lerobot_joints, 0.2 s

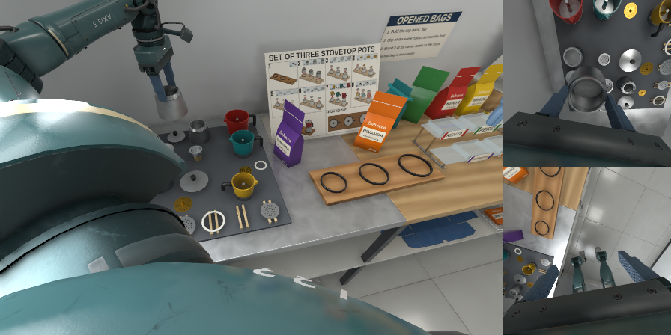R joints 121 17 -98 77 -62 98 -121, 477 -54 376, 0 0 -100, 0 -100 0, 110. L joints 72 95 -64 80 -90 98 -64, 331 636 232, 2 1 -100, -76 -65 -2, 67. Torso joints 389. Base. Head 45 47. Camera 86 57 537, 48 48 -73, 71 -71 0
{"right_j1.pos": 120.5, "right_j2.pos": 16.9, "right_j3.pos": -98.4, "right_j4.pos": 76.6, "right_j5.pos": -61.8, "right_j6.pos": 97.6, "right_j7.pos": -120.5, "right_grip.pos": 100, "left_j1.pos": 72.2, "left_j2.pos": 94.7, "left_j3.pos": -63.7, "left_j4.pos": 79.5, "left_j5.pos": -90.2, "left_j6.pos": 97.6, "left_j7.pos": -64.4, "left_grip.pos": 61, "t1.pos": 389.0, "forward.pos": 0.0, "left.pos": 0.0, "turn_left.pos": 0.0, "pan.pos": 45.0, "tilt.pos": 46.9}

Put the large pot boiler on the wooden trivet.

{"right_j1.pos": 120.5, "right_j2.pos": 17.0, "right_j3.pos": -98.4, "right_j4.pos": 76.7, "right_j5.pos": -61.8, "right_j6.pos": 97.6, "right_j7.pos": -120.5, "right_grip.pos": 100, "left_j1.pos": 75.0, "left_j2.pos": 89.1, "left_j3.pos": -58.9, "left_j4.pos": 80.4, "left_j5.pos": -92.9, "left_j6.pos": 104.9, "left_j7.pos": -57.1, "left_grip.pos": 52, "t1.pos": 389.1, "forward.pos": 0.0, "left.pos": 0.0, "turn_left.pos": 0.0, "pan.pos": 45.0, "tilt.pos": 46.9}
